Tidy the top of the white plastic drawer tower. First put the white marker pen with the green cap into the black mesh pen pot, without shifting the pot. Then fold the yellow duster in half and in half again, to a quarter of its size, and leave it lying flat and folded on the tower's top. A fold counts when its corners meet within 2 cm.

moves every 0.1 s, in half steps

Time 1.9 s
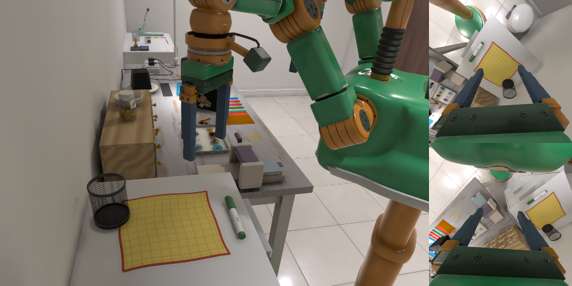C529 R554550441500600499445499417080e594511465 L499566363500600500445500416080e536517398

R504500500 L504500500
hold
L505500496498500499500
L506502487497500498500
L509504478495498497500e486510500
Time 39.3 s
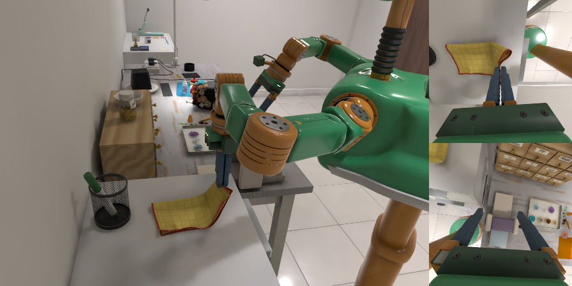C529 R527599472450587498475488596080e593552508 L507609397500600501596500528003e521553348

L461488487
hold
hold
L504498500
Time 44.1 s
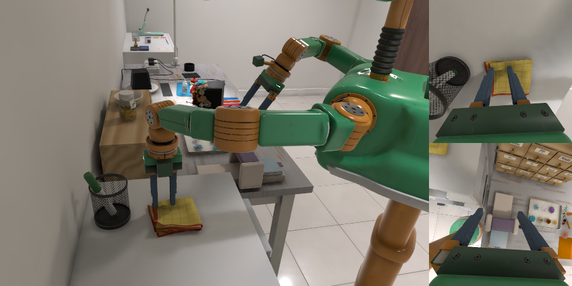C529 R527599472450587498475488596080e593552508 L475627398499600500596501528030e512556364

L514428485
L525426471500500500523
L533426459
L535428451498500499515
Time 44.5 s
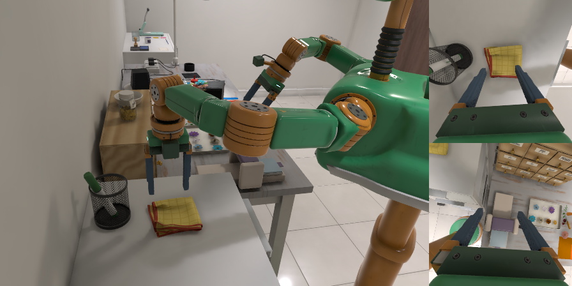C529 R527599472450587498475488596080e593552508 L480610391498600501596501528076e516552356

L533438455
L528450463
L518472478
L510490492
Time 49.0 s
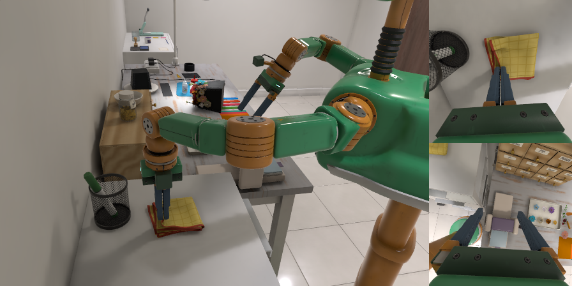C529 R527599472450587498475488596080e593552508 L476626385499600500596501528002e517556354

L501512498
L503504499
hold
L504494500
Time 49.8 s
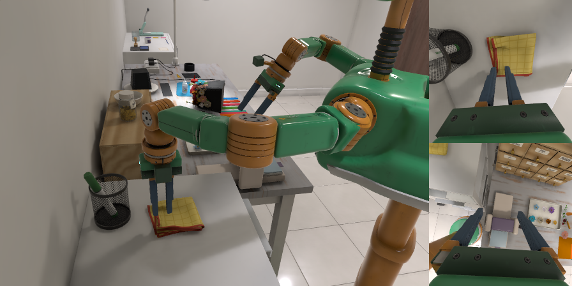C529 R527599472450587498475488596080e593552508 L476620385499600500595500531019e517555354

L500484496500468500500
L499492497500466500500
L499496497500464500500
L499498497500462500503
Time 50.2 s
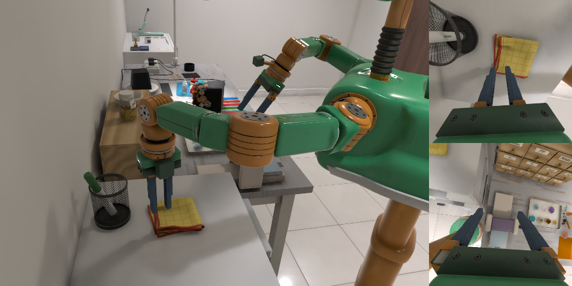C529 R527599472450587498475488596080e593552508 L475618384500600501584500554021e517555354

L500498496499462502500
L500500496499464502500e501490503
L499500497500464500500
L499498497500464500503
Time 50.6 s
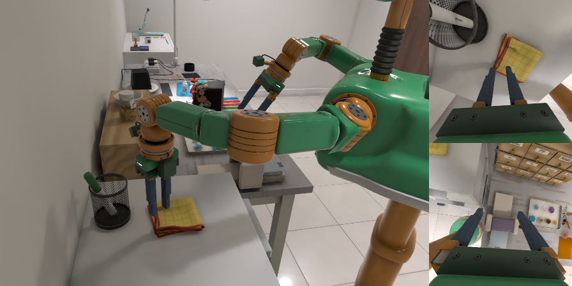C529 R527599472450587498475488596080e593552508 L475618383499600500567500575024e517553354

L501500498500464500500
L499500497500464500500
L500500496500464500500
L500500496500464500503
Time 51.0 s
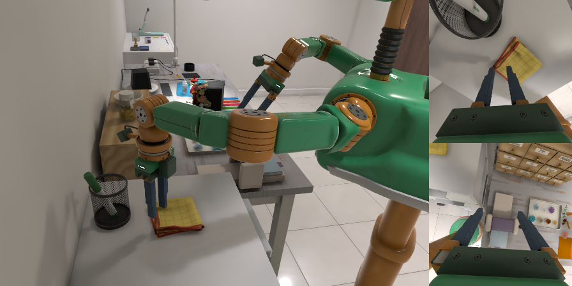C529 R527599472450587498475488596080e593552508 L474618382500600500544500590027e517553354

L501500498499464502500
L501500498499464502500
L499500497500464500500
L499500497500464500503
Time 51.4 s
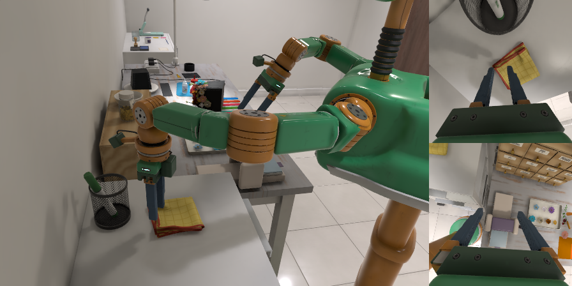C529 R527599472450587498475488596080e593552508 L474618381500600500519500598030e517554354

L499500497500462500500
L500500496500462500500
L500500496500464500500
L500500496499464502503
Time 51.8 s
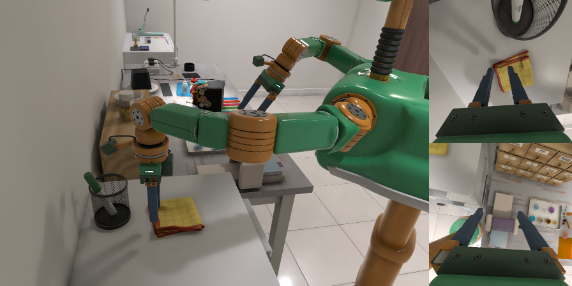C529 R527599472450587498475488596080e593552508 L473618381500600500491500600033e517554354

L501500498499468502500
L501500498500474500500
L501500498500484500500
hold
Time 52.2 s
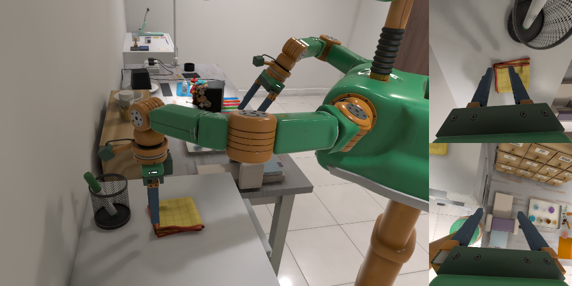C529 R527599472450587498475488596080e593552508 L472619380500600500472500596036e517554354

hold
L502514504500500500495
L500530504500500500494
L501534503
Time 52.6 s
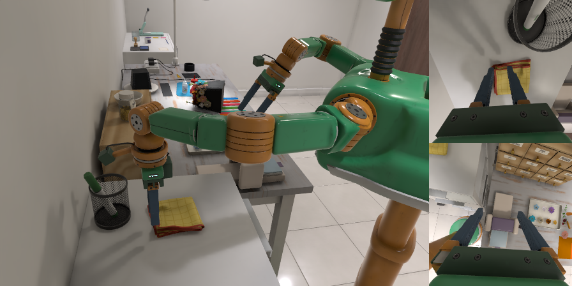C529 R527599472450587498475488596080e593552508 L472622380500600500472500596030e516555355

L501530503
L502524501
L503520499
L503512499
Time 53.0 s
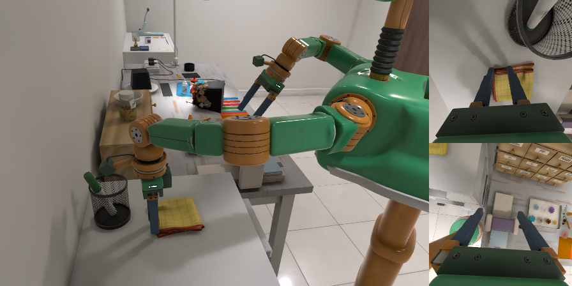C529 R527599472450587498475488596080e593552508 L472628381500600500472500596030e515557356

hold
hold
L503498502500500500490
hold
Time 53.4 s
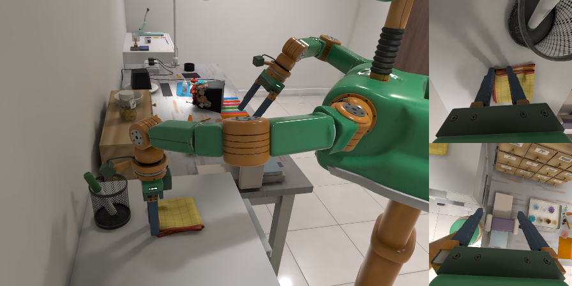C529 R527599472450587498475488596080e593552508 L472628381500600500472500596020e515557356

hold
hold
L502498501501500503490
L502498501501500503490
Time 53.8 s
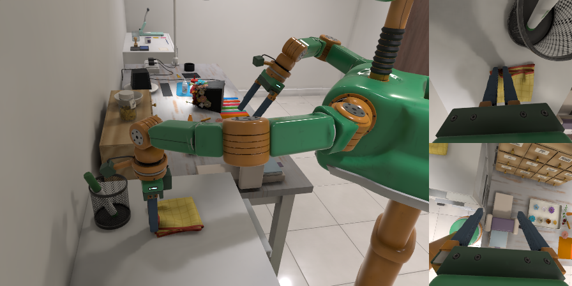C529 R527599472450587498475488596080e593552508 L472628381499600500472500596010e515557356

L504496500500500500503
L504492500
L504486500
L503482499
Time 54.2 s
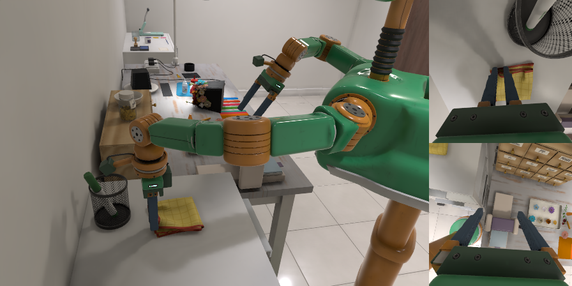C529 R527599472450587498475488596080e593552508 L472627381499600500472500596013e516557356

L504482498
L504488498
hold
hold
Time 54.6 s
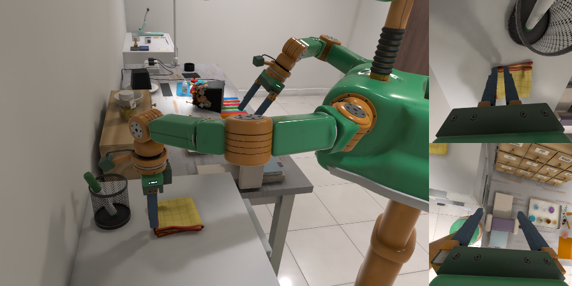C529 R527599472450587498475488596080e593552508 L472625380499600500472500596013e516556355

hold
hold
L502496501510500504513
L500494500517500506515
L502498497522500507500
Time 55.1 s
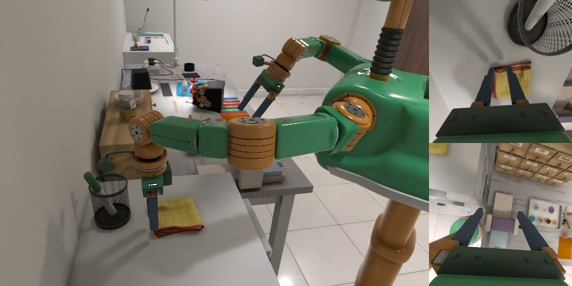C529 R527599472450587498475488596080e593552508 L471624380497600506472493596028e518557352

L505504496522500507500
L504514498514500504500
L502518501
L502516504
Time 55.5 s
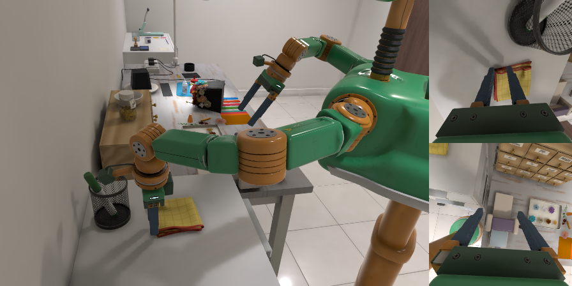C529 R527599472450587498475487596080e593552508 L471627380495598517472482594028e520559348

L502510504500500500492
hold
L504502500
hold
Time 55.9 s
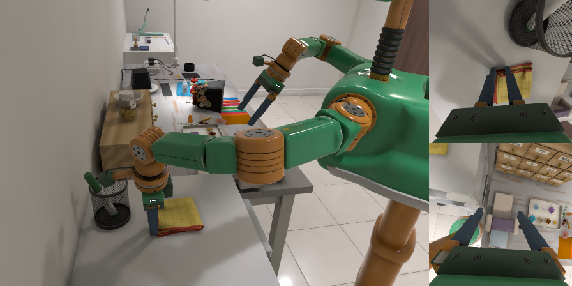C529 R527599472450587498475488596080e593552508 L471628380495598517472482594020e520559349

L502500501500500500490
L502498501500500500490
L503498502499500502503
hold
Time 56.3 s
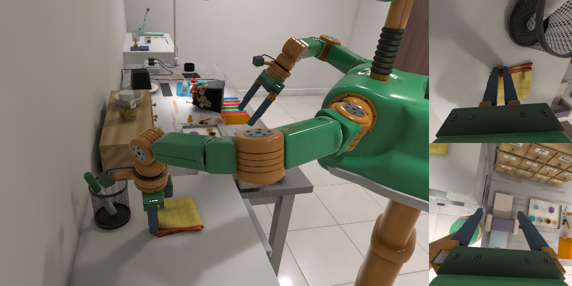C529 R527599472450587498475488596080e593552508 L471628380495598517472482594012e520559349

L503496499500500500500
L503492499
L504490498
L506488494
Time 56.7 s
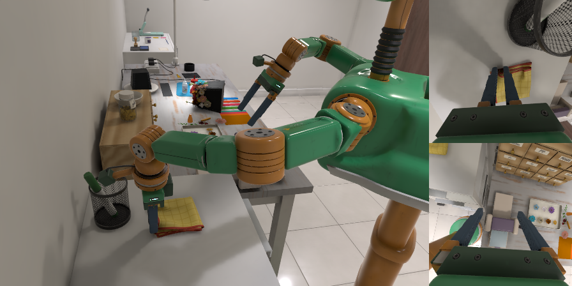C529 R527599472450587498475488596080e593552508 L471627380495598517472482594013e520559349

L506488490
L507488485
L506488487500500500507
L506490490
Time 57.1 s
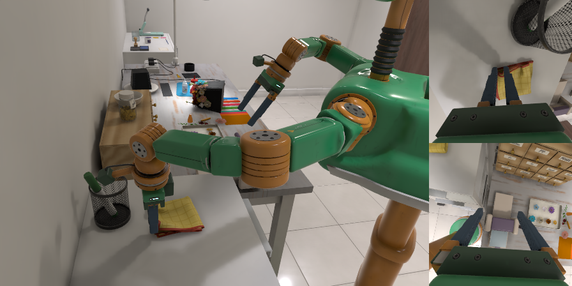C529 R527599472450587498475488596080e593552508 L472625377495598517472482594020e522559347

L506486494500500500510
L504478500
L502472508500500500510
L499472513
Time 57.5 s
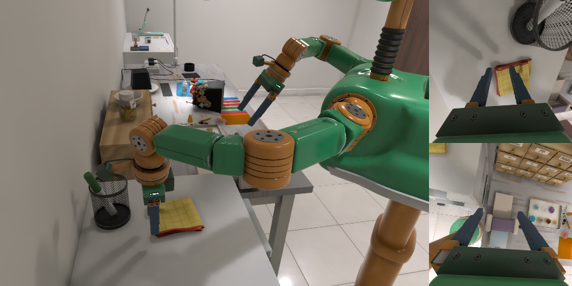C529 R527599472450587498475488596080e593552508 L472621377495598517472482594040e522558346

L500480512
L503490507
hold
hold
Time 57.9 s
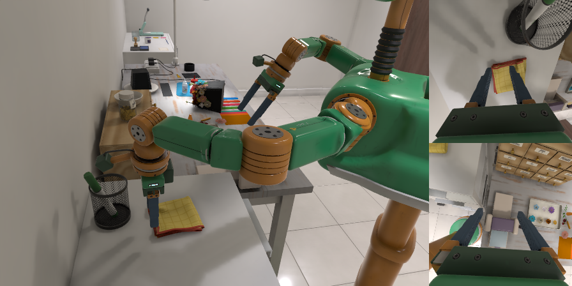C529 R527599472450587498475488596080e593552508 L472618379495598517472482594040e522557347

L503500499
L505488503496500500512
L509464512489500498500
L514444518486500496520e489470521
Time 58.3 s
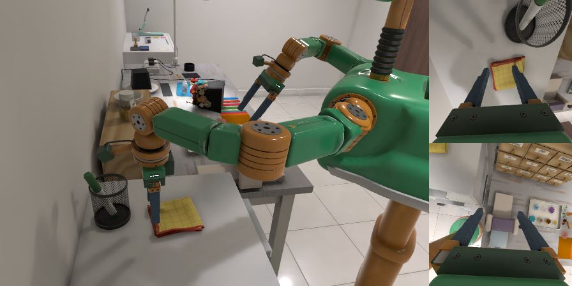C529 R527599472450587498475487596080e593552508 L472615380495599514472486595052e521556348

L517434522484500495500
L517432522484500495512
L516438519484500495500
L512456515489500495500
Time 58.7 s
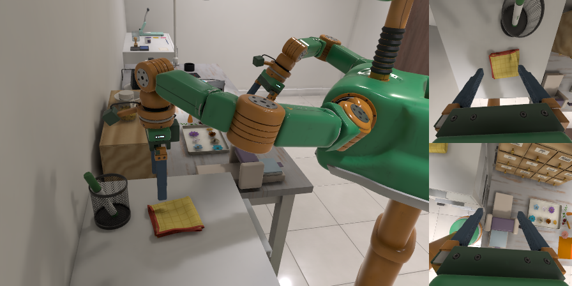C529 R527599472450587498475488596080e593552508 L475600384499600501472499596080e518549354

L507480507
hold
hold
hold
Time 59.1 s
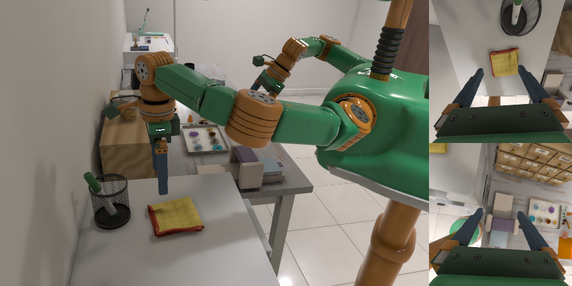C529 R527599472450587498475488596080e593552508 L476599385500600500472500596080e517547356

hold
hold
hold
hold
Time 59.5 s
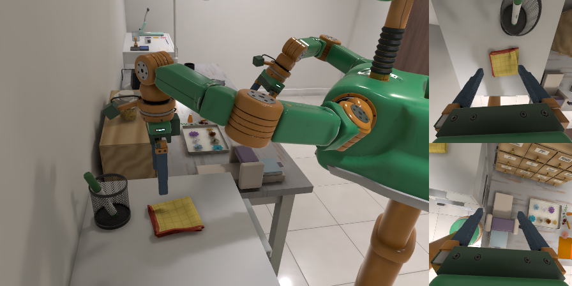C529 R527599472450587498475488596080e593552508 L476599385500600500472500596080e517547356

hold
hold
hold
hold
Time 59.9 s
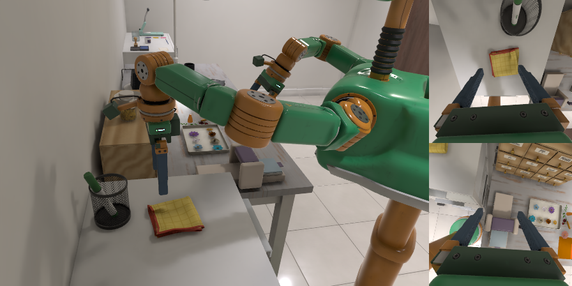C529 R527599472450587498475488596080e593552508 L476599385500600500472500596080e517547356

done
